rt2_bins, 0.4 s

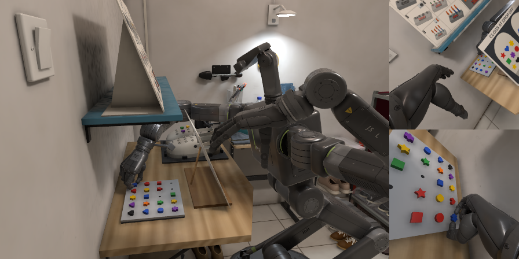R 614 -41 9, 19 -10 -98, 54 84 2, 12, tips 17 27 106, 18 63 108, 6 43 74, -10 41 66, -22 39 60. L 354 364 279, 24 -14 -96, -83 48 -28, 96, tips 15 12 123, 21 -106 124, 4 -106 125, -13 -107 122, -28 -104 102. Base. Camera 569 913 514, -19 -94 -29, -98 20 -1

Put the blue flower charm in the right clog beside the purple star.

0 128 128 128 128 128 128 244 128 130 128 128 126 128 128 128 128 128 128 128 128 128 128 128 128 128 128 128 128 0 128 128 128 128 128 128 128 128 128 128 128 128 128 128 128 128 128 128
